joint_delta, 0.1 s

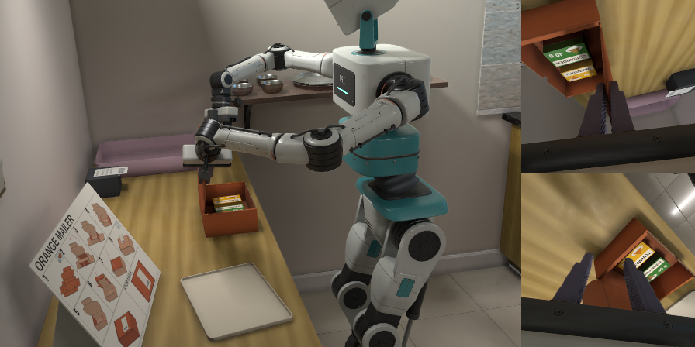R joints 96 57 -101 99 103 -66 8, 499 -224 942, 12 33 -94, -53 82 22, 50. L joints 76 32 -76 74 111 -63 -61, 571 24 968, 5 -71 -70, 99 -3 10, 8. Torso joints 378. Base. Camera 657 1623 1554, -15 -93 -34, -98 17 -5

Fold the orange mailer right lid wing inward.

R479532528473551498349500 L501500499501497502502497 B500500500
